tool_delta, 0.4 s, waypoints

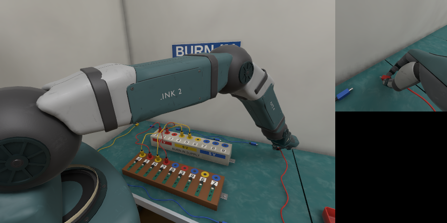R 464 462 608, 2 85 53, 100 0 -5, 1, tips 15 35 124, 16 58 126, 7 44 65. Base. Camera 508, -2 39 92, 100 6 0

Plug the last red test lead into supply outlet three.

R507496484500498498499t501510497i501489496m500500500 B500500500
